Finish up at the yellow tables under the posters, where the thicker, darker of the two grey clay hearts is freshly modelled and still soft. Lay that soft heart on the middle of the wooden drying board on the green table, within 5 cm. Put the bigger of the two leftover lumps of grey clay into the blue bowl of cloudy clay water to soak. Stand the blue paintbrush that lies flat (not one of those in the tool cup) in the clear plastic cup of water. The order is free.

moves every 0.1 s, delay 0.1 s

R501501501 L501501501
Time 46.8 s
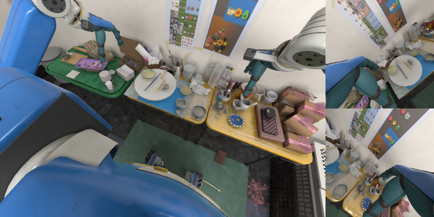C558 R573575322500600500542500591096t515488623i521606624m504606625e629545252 L452571359500600500458500409096t515512623i521394624m504394625e387573301

Lm500502500
Li498500500m500519499
Li496500500m500544485
Li495500500m501555462
Lm502542456
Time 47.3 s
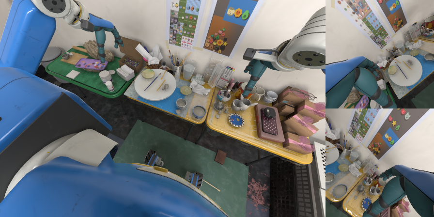C558 R573574322500600500542500591096t515488623i521606624m504606625e629545252 L452571359500600500458500409092t515512623i519394624m504415623e387573301

Li498500500m502519468
Lm501505486
Lm500501493
Lt500499500i499501500m500500495
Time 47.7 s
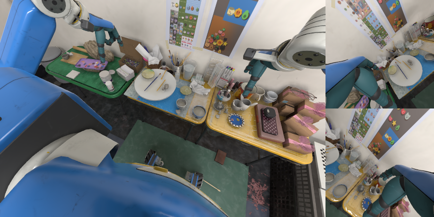C558 R573574322500600500542500591096t515488623i521606624m504606625e629545252 L452571359500600500458500409071t515512623i516395624m506456578e387573301

L503505502500503500500t500489501i499511501
L506512504500508500500t500486501
L509520507500514500500t500486499i500515496
L511526509500518500500t500489493i500513489
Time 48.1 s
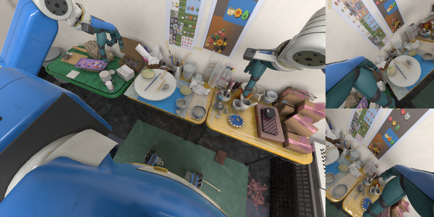C558 R573574322500600500542500591096t515488623i521606624m504606625e629545252 L453574360500600500452500412055t515501624i515405625m506456574e387574301

L512530510500520500500t500487485i501514483
L513532511500521500500t500489485i501511487
L513532511500522500500t501489489i502510493
L513531511500522500500t501488494i501510498
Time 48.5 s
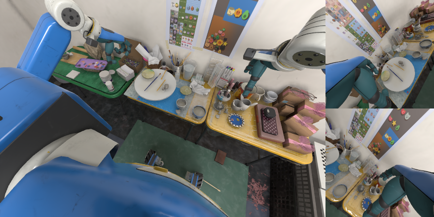C558 R573574322500600500542500591096t515488623i521606624m504606625e629545252 L457585364500600500431500428030t516485610i516423608m506456574e389580300

L513531511500521500500t502485498i502512500
L513532511500521500500t500495498i500502499m500500499
L513532511500521500500t500501500i500504500m500500501
L513531510500522500500t500497500i500503500
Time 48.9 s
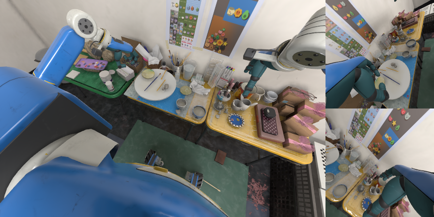C558 R573574322500600500542500591096t515488623i521606624m504606625e629545252 L462597368500600500413500450013t517473606i517433607m506456574e393584302

L513531510500522500500t500498500i500502499m500500501
L513532511500522500500t501494498i502508497m500500497
L513532511501522500500t501497500i500502500m500500499
L512532511501521500500t501497499i501504499m500500499
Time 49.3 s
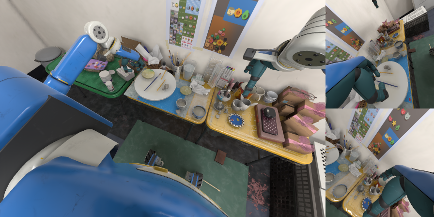C558 R573574322500600500542500591096t515488623i521606624m504606625e629545252 L466607371500600499403500474010t517471606i518436607m506457574e399588306

L512531510500521500500t501492497i501507497m500500498
L512531510500521501500t500500499i500501500m500500501
L513531511500522500500t500502501i499496502m500500502
L512532511500522500500
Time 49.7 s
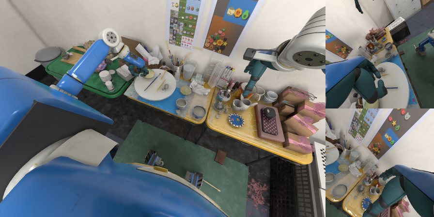C558 R573574322500600500542500591096t515488623i521606624m504606625e629545252 L470619375500600499400500502000t518465604i519443605m506457572e406590312

L512532510500522500500t500502502
L511532509501521500500
L510532508501521500500
L508532507501520501500
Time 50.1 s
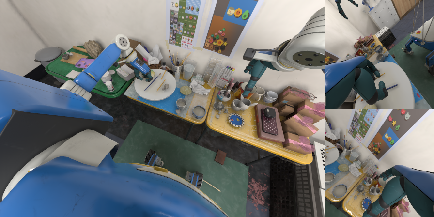C558 R572574322500600500542500591096t515488623i521606624m504606625e629545252 L475633379500600500406501534007t518469606i518437607m506457574e416592319

L506530505500517501500
L503527503500512501500
L502519501500507500500
R501501500 L500510501
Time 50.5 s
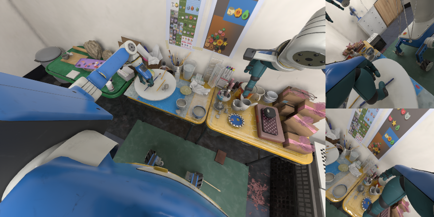C558 R572574322500600500542500591096t515488623i521606624m504606625e629545252 L476643380500600499415500552007t518469607i518437607m506457574e425592324

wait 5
L501501501
hold
hold
L501502501
hold
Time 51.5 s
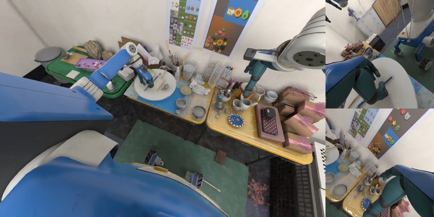C558 R573574322500600500542500591096t515488623i521606624m504606625e629545252 L476645381500600500415500553007t518469607i518437607m506457574e426593324

hold
L501506501
L502514500500499500500
L503519500
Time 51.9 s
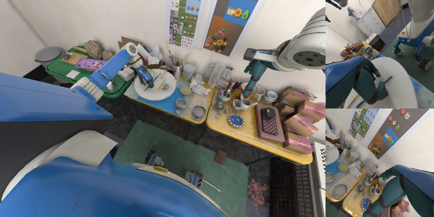C558 R573574322500600500542500591096t515488623i521606624m504606625e629545252 L477646381500600500415500553007t518469607i518437607m506457574e427593324

L503519500
L502513501
hold
hold
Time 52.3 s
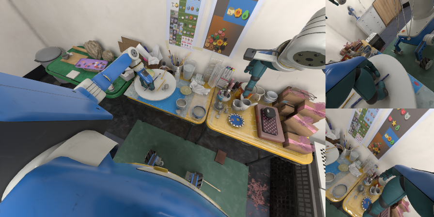C558 R573574322500600500542500591096t515488623i521606624m504606625e629545252 L477651381500600500415500553007t518469606i518437607m506457574e429594324

hold
Lt499495500i500504501
hold
Lt500496500i500504501
Li500504501
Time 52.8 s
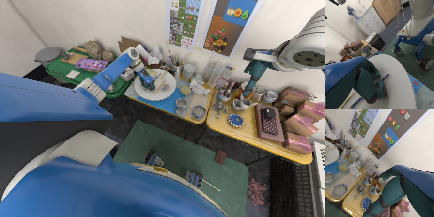C558 R573574322500600500542500591096t515488623i521606624m504606625e629545252 L477651381500600500415500553002t517466606i518440607m506457574e429594324

Lt500499500i500504501
Lt500499500i500504501
Lt500503500i500503501
Li500503501
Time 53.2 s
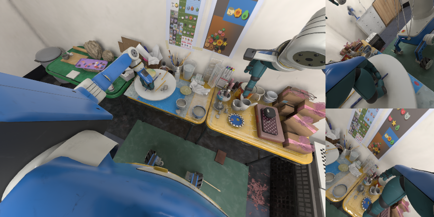C558 R573574322500600500542500591096t515488623i521606624m504606625e629545252 L477651381500600500415500553000t517464606i519446607m506457574e429594324

Lt500499500i500500501m500500499
Lt501496499i500500499m500500497
hold
Li500501500m500500497
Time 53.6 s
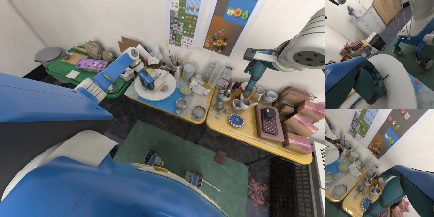C558 R572574322500600500542500591096t515488623i521606624m504606625e629545252 L477651381500600500415500553000t517465606i519448606m506457573e429594324

L500504500m500500497
Lm500500497
Lm500500497
hold
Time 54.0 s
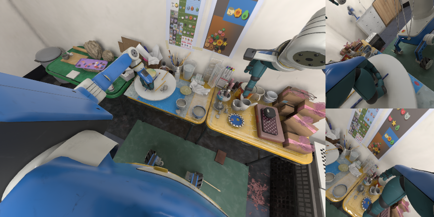C558 R572574322500600500542500591096t515488623i521606624m504606625e629545252 L477651381500600500415500553000t518464605i519447606m506456569e429594324

L500501500m500500497
L500496500
L499491500t500497499i501502499m500499498
L500487501i501503498m500499498
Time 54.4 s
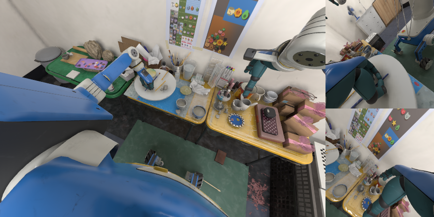C558 R573574322500600500542500591096t515488623i521606624m504606625e629545252 L477650380500600500415500553000t518464606i519447607m507456566e429594324

L500489500
L501494501
hold
hold
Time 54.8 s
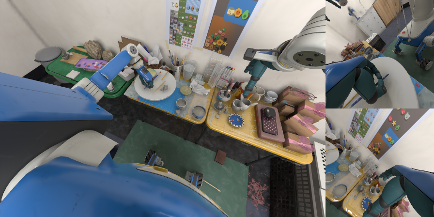C558 R573574322500600500542500591096t515488623i521606624m504606625e629545252 L477646380500600500415500553000t518463606i520447607m507455564e427593324

hold
L505493500498494501500
L510485500495489503500
L513479500492484504500
L515478501490483504500
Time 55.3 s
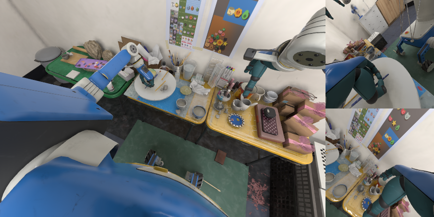C558 R573574322500600500542500591096t515488623i521606624m504606625e629545252 L479644380499600497412500547000t518463606i520447607m507455564e427593324

L516478502489481504500
L517478504489481503500
L516478505490481502500
L516479505490482502500
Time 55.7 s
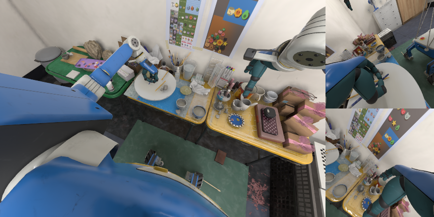C558 R573574322500600500542500591096t515488623i521606624m504606625e629545252 L484635380496598483403500524000t518463606i520447607m507455564e429591326

L517479506489482501500
L518479507489481500500
L517481507489481499500
L517481508490481499500
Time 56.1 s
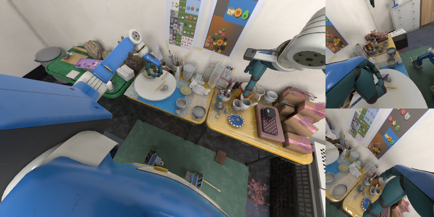C558 R572574322500600500542500591096t515488623i521606624m504606625e629545252 L490626382500595469400500500000t518463606i520447607m507455564e432590328

L517482508490482499500
L517483509490482498500
L517483510489482497500
L517484510489481496500
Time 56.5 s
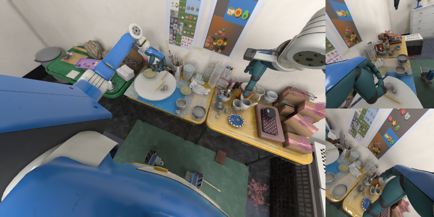C558 R572574322500600500542500591096t515488623i521606624m504606625e629545252 L497618384511590458403500476000t518463606i520447607m507455564e434589330

L518484511490481496500
L518485511491481495500
L518486511491482495500t499498500i500504498
L518487511491482494500
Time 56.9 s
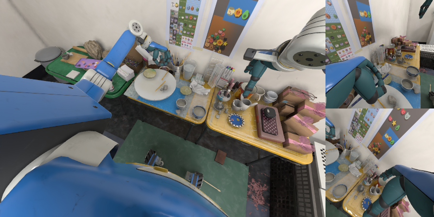C558 R572574322500600500542500591096t515488623i521606624m504606625e629545252 L504611388527582450412500452000t518463606i520447607m507455564e436589330

L518487511492482494500
L518488512492481493500
L518488512492481492500
L519489513493481492500
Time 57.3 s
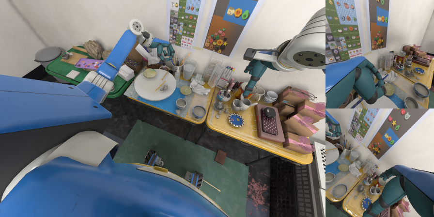C558 R572574322500600500542500591096t515488623i521606624m504606625e629545252 L512605392546574450426500433000t517464607i519448607m507456564e438591329

L520489513494481492500
L520490513494481491500
L520491513494482490500
L520492514495482490500
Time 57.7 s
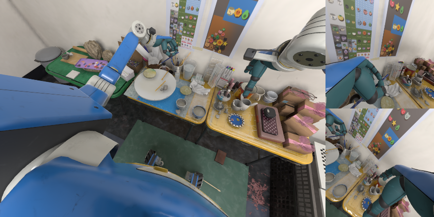C558 R572574322500600500542500591096t515488623i521606624m504606625e629545252 L520600397565563458445501416000t517464607i519448607m507456564e439594327

L520492514496481491500
L521493514496481490500
L521494514497481490500
L522494515497481489500t501496498
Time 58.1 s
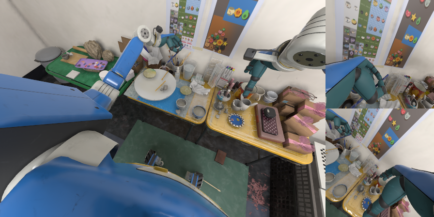C558 R572574322500600500542500591096t515488623i521606624m504606625e629545252 L528596402581552472467501406000t517464607i519448607m507456564e442599325

L523495515498481489500
L523495515499482489500
L523496516499482490500
L523496516500481490500
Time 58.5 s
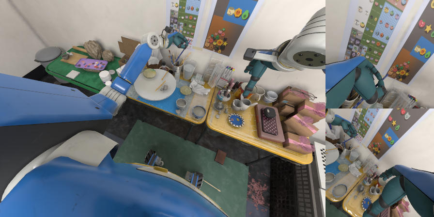C558 R572574322500600500542500591096t515488623i521606624m504606625e629545252 L537593409592538492491501400000t517464607i519448607m507456564e449603321

L523497517501481489500
L523498517501481489500
L523499517501482490500e542505486
L522499515502483491500e540502488
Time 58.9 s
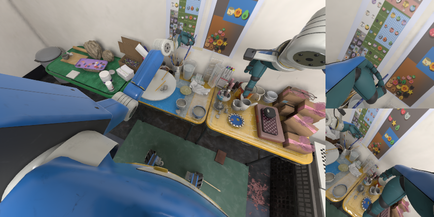C558 R572574322500600500542500591096t515488623i521606624m504606625e629545252 L545591416596525515516501401000t517464607i519448607m507456564e463607317

L518500513502486493500
L514501510502490495500
L508502506501494497500
hold
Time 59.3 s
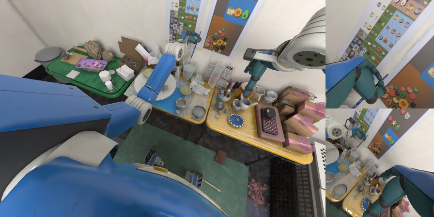C558 R572574322500600500542500591096t515488623i521606624m504606625e628545252 L552590421593515533533500406000t517464607i519448607m507456564e476607313

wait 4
L500502501
hold
hold
L499514504504501499500
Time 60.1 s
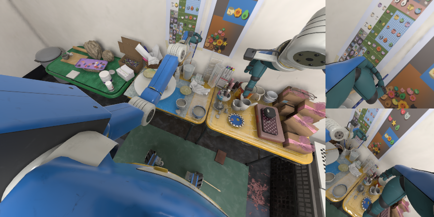C558 R572574322500600500542500591096t515488623i521606624m504606625e628545252 L553590422593513535536500407000t517464607i519448607m507456564e479607312

L498527506508501498500
L496541504508501498500
L497546499506501498500
L498549497503500498500
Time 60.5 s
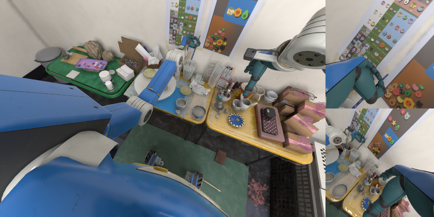C558 R572574322500600500542500591096t515488623i521606624m504606625e628545252 L552597423593509535535507406000t517464607i519448607m507456564e475607313

L500549498502500499500
L500544501
L499538502
L500530501
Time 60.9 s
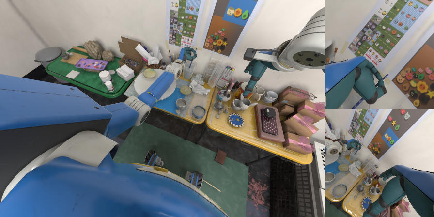C558 R572574322500600500542500591096t515488623i521606624m504606625e628545252 L552615422593506535535510407000t517464607i519448607m507456564e473608313

L501522500
L501513501
hold
hold
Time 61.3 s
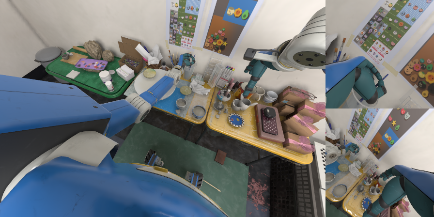C558 R572574322500600500542500591096t515488623i521606624m504606625e628545252 L552624422593506535534510407000t517464607i519448607m507456564e474606315

L500502501
hold
Lt500498499i500502499
Lt501500500i500501500
Lt500502500i500498500
Lt500505501i499495500
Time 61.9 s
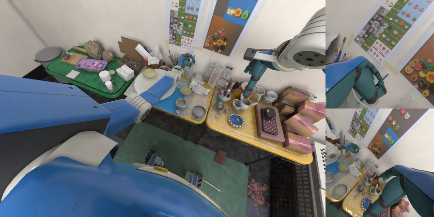C558 R572574322500600500542500591096t515488623i521606624m504606625e628545252 L552624422593507535534510407000t517464607i519448607m507456564e474606315

Lt499511500i498487500m500500502
Lt499508500i498487500m500502504
Lt500505500i499490500m500501507
Lt500501500m500501507
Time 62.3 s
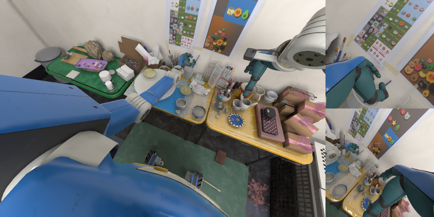C558 R572574322500600500542500591096t515488623i521606624m504606625e628545252 L552624422593507535534510407011t517473607i518437607m507456566e474606315

Lm500499505
Lm500499503
hold
hold
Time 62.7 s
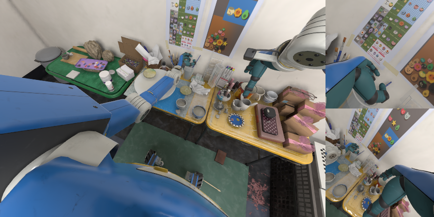C558 R572574322500600500542500591096t515488623i521606624m504606625e628545252 L552624422593507535534510407014t517474607i517433607m507456573e474606315

L494493494499501501500m500500501
L488483487499502502500
L481478482497507505500
L481480481495512508500
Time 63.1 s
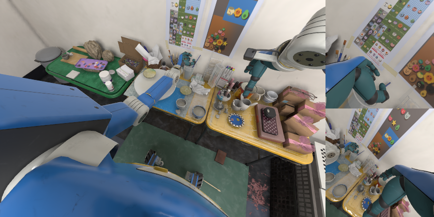C558 R572575322500600500542500591096t515488623i521606624m504606625e628545251 L550621419594508534533509406014t517474607i517433607m507456574e470610312

L481486479494516512500
L482490477494517513500
L481494476494518514500e427457532
L481494476495518514500e433443535
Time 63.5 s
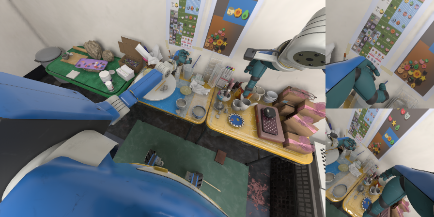C558 R572574322500600500542500591096t515488623i521606624m504606625e628545252 L543615411596522517516507401014t517474607i517433607m507456574e447608316

L481496477496517514500e443433533
L481497478497516513500
L483497483498513512500
L485498488498509509500
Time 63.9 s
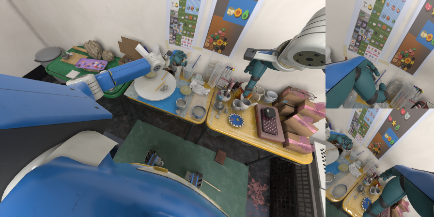C558 R573574322500600500542500591096t515488623i521606624m504606625e629545252 L537613401593538497496503400014t517474607i517433607m507456574e426586328

L492499494499505505500
hold
L500501501500501501500
hold
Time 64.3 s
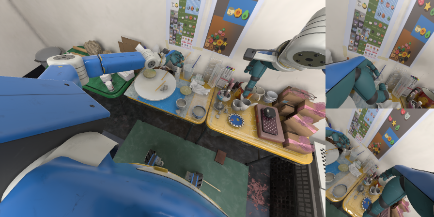C558 R572574322500600500542500591096t515488623i521606624m504606625e629545252 L532613396587546486485500401014t517474607i517433607m507456574e421572332

hold
hold
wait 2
L501500501
hold
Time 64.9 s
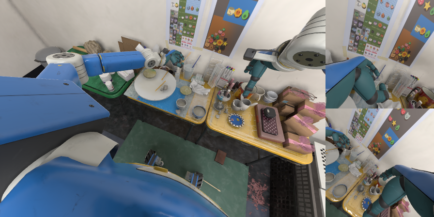C558 R572574322500600500542500591096t515488623i521606624m504606625e629545252 L532612396587547486484500401014t517474607i517433607m507456574e421571333

L501501501
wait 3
Lt500501501i499499503m500500501
Lt501506508i499491511m499499511
Lt501517516i500477517m498489532
